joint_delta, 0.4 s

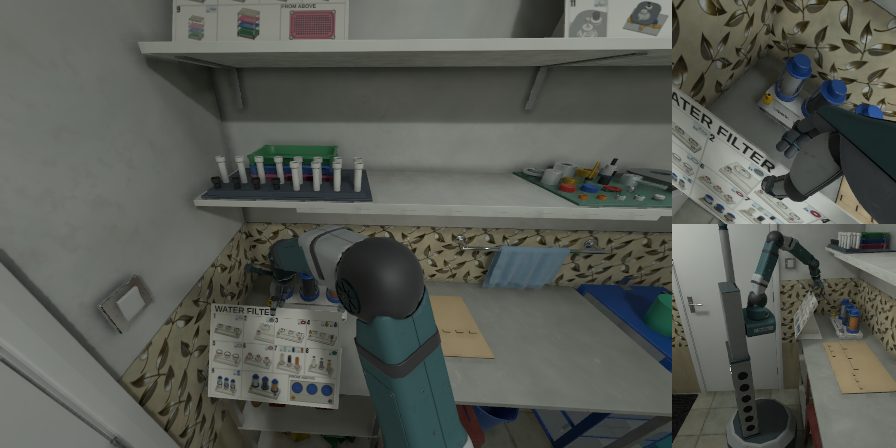R joints -19 19 104 40 43, 537 202 267, -32 32 -89, 87 -27 -41, 37, tips 15 21 125, 21 73 125, 4 74 125. Torso joints 731. Base. Camera 27 149 847, 83 -23 -50, -27 -96 0

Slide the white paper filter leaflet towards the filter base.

R493542461568512501t501499499i500500500m500500500 B500500500
